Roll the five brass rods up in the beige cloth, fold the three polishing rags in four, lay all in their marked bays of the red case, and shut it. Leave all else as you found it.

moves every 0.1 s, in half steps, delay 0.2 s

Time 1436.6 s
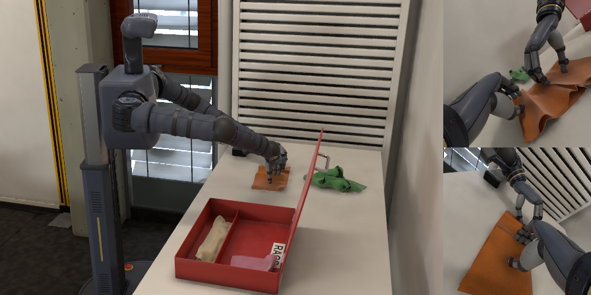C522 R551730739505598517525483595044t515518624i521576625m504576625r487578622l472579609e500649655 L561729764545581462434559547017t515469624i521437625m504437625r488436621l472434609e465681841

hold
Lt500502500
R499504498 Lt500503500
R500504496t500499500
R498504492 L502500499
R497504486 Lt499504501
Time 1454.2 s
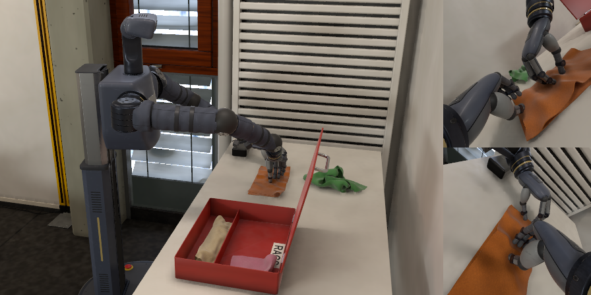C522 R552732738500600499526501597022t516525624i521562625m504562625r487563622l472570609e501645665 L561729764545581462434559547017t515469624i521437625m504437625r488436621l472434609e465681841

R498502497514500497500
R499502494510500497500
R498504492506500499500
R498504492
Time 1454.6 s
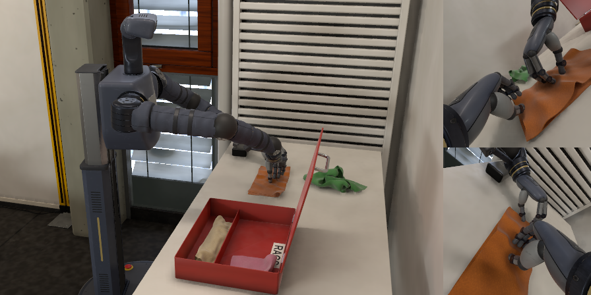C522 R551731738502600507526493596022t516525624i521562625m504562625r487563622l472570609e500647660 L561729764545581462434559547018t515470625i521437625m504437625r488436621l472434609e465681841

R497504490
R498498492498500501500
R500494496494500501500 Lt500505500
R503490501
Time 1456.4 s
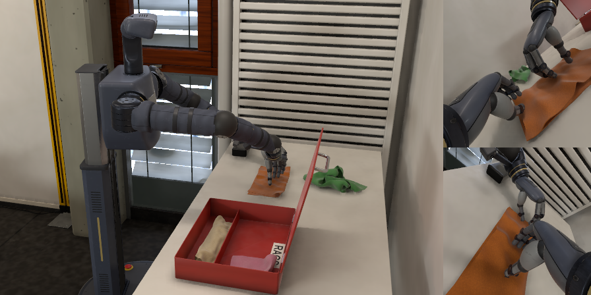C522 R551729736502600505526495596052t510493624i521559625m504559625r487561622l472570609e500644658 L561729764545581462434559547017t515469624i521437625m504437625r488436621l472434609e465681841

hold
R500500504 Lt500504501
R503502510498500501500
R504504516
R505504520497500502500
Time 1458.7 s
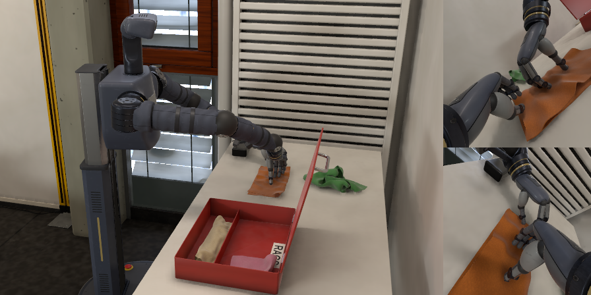C522 R553732743501600502526498597055t510488623i521559625m504559625r487561622l472570609e501647667 L561729764545581462434559547018t515469625i521437625m504437625r488436621l472434609e465681841

hold
Rt503518502
Rt504520502
Rt504520501 Lt500504501
Rt503514500
hold
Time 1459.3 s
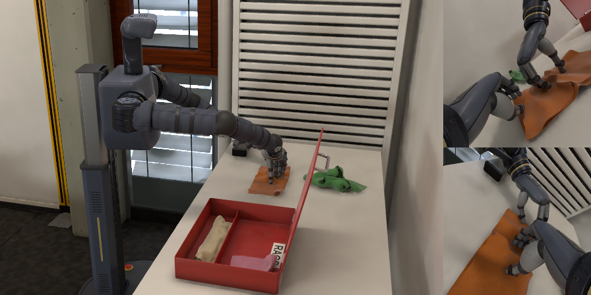C522 R553732743501600502526498597042t512502624i521559625m504559625r487561622l472570609e501647667 L561729764545581462434559547018t515470624i521437625m504437625r488436621l472434609e465681841

hold
hold
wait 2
Rt503523500
Rt502520501
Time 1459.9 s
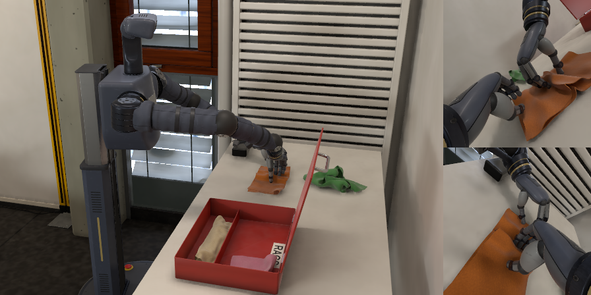C522 R553732743501600502526498597034t514510624i521559625m504559625r487561622l472570609e501647667 L561729764545581462434559547018t515470624i521437625m504437625r488436621l472434609e465681841

Rt502520501
Rt502516499
Rt502512499
hold
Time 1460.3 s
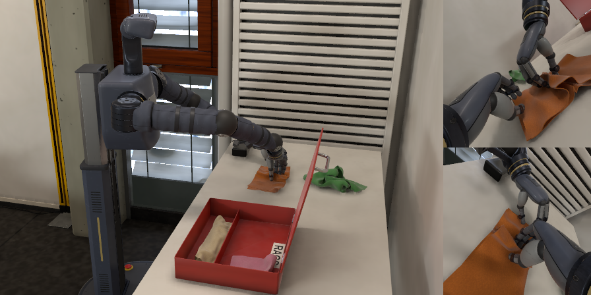C522 R553731742501600501526498597016t515528626i521560625m504559625r487561622l472570609e501647667 L561729764545581462434559547018t515470624i521437625m504437625r488436621l472434609e465681841

hold
hold
hold
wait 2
Rt499506499i500495500m500496500r500494500l500495500 Lt500503501
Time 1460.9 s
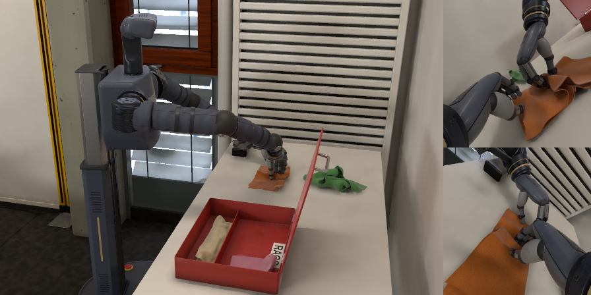C522 R553731743501600502526498597008t516537625i521560625m504559625r487561622l472570609e501647667 L561729764545581462434559547018t515470624i521437625m504437625r488436621l472434609e465681841

hold
Ri500494499m500495500r500494499l500494500
R500506500t499507499i500493499m500495500r500494499l500494500
Rt499502499i500498499m500495500r500494500l500494500 Lt500504501
Rm500494499l500494500
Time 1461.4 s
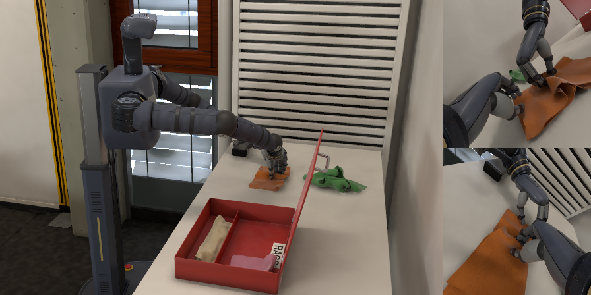C522 R553731743501600502526498597003t516538625i521557626m504556626r487555622l472564609e501647667 L561729764545581462434559547017t515469624i521437625m504437625r488436621l472434609e465681841

Rm500496499r500495500l501494500
Rt500512496i500493498m500497498r500498500l501491500
Rt501522492i500489496m500495497
Rt503530487i499484494m500493496
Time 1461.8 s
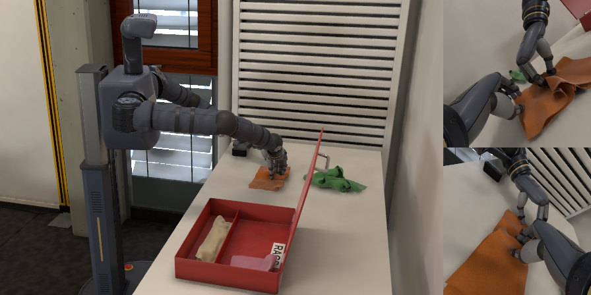C522 R553731743501600502526498597003t515537625i521556625m504554626r487549622l472557610e501647667 L561729764545581462434559547017t515469625i521437625m504437625r488436621l472434609e465681841

hold
Rt502527488
Lt499505500
hold
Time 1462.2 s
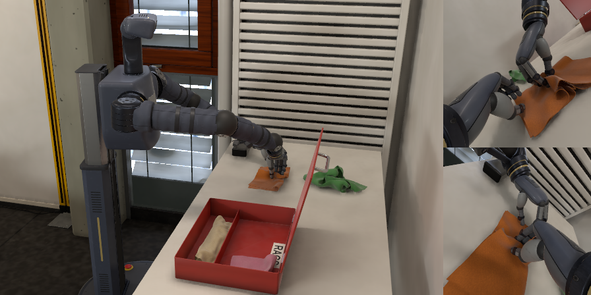C522 R553731743501600502526497597000t516542624i521556626m504554625r487548622l473550610e501647667 L561729764545581462434559547017t516469625i521437625m504437625r488436621l472434609e465681841

Lt498505500
hold
Lt498504501
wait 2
L501494502t498504501
L501486502
R498506497 L500476504
R498504497 L500472507500502500500t500498500
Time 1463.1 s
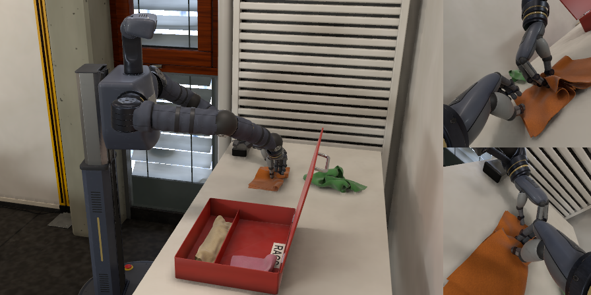C522 R553731743501600503526497597000t515542624i521556626m504554625r487548622l473550610e501647667 L561729764545581462434559547019t515471624i521437625m504437625r488436621l472434609e465680841

R500498496 L499476510500508500500t501497499
R500490496e500496491 L499480514498512501500
R499480498 L498484520499514503500
R500472500 L497486523499514503500t500499500
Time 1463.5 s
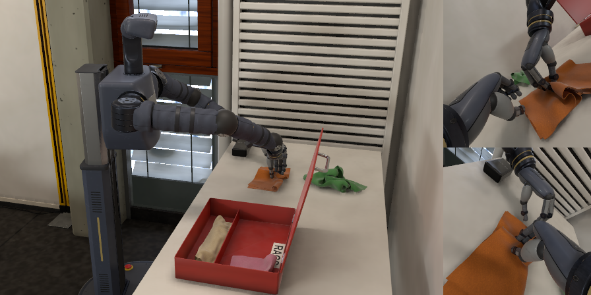C522 R553731743501600502526498597000t515542624i521556626m504554625r487548622l473550610e501646667 L561724765544581461435559548020t514472625i521437625m504437625r488436621l472434609e466675844

R500466500 L496486525498514501500
R499464498 L496488525498516501500e495492507
R499462498 L498488524498516501500
R499464498 L497490523499514503500
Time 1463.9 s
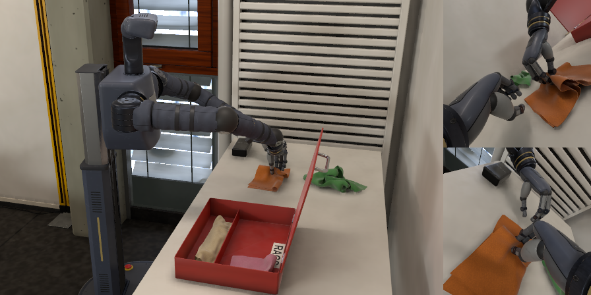C522 R553725743501600502526498597000t515542624i521556626m504554625r487548622l473550610e501642665 L560721770539581456440558554018t515470624i521437625m504437625r488436621l472434609e466670847

R499468498503500501500 L495486519498510501500
R500470496 L494486517498508501500
R498470497504502500500 L494488517499508503500
R499468498 L495488515499508503500
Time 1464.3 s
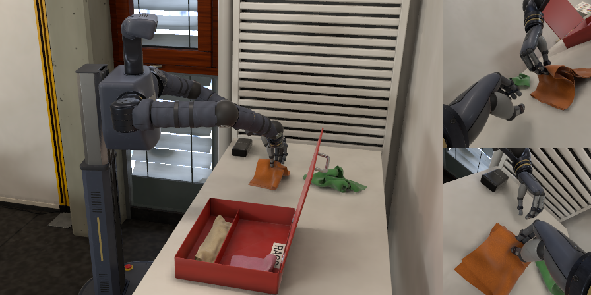C522 R553717742501600503526497597000t515542624i521556626m504554625r487548622l473550610e501637663 L559718775533581452445558560018t515470624i521437625m504437625r488436621l472434609e465668848

R498470497503502498500 L494488513498508501500
R500470496 L492488514498506501500
R500470496503500501500 L495486515500506500500
R498470497504500500500 L494486513500508500500
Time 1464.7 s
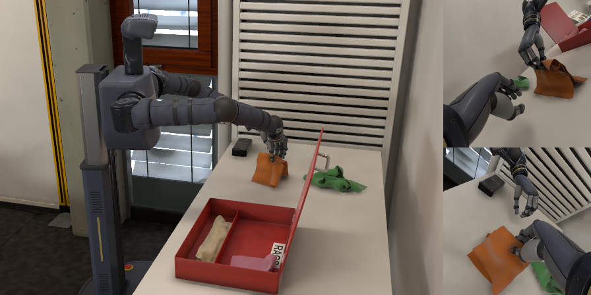C522 R553711742502600505527495596000t515542624i521556626m504554625r487548622l473550610e500632660 L557715778529581449448558563018t515470624i521437625m504437625r488436621l472434609e464666849

R497470495503502498500 L494488513499508503500
R497470495502502499500 L493488511499506503500
R499470494503502501500 L492488509498506501500
R500474496504502500500 L492490509498508501500
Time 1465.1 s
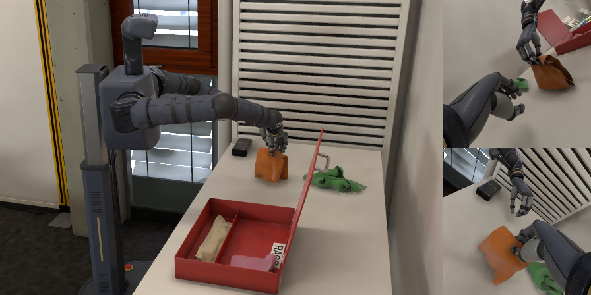C522 R552704741502600508528492596000t515542624i521556626m504554625r487548622l473550610e500628657 L556712781526581447451558565018t515470624i521437625m504437625r488436621l472434609e464664850

R500478496 L493492508
R498484497 L496494505500504500500
L498496501500502500500
hold
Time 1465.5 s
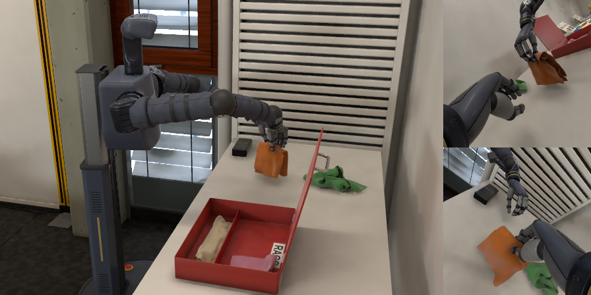C522 R552698740503599510529490595000t515542624i521556626m504554625r487548622l473550610e499625655 L554710783523581445453558567018t515470624i521437625m504437625r488436621l472434609e463663851

hold
hold
hold
hold
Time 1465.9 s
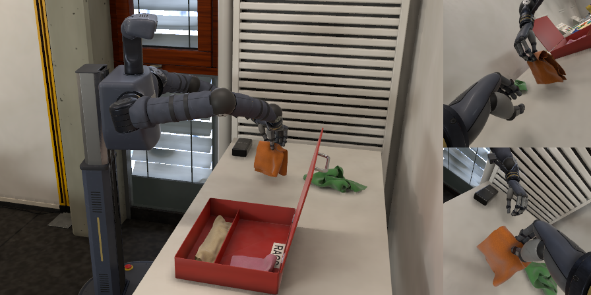C522 R552697740503599510529490595000t515542624i521556626m504554625r487548622l473550610e498624655 L554710783522581445454558567018t515470624i521437625m504437625r488436621l472434609e463663851

hold
hold
hold
hold
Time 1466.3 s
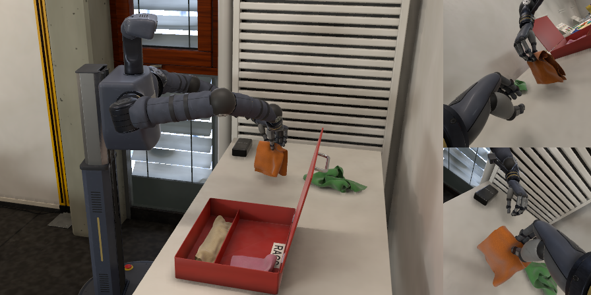C522 R552697740503599510529490595000t515542624i521556626m504554625r487548622l473550610e498624655 L554710783522581445454558567018t515470624i521437625m504437625r488436621l472434609e463663851

hold
R498494488505502497500
R493486472510504497500
R489478456515508494500
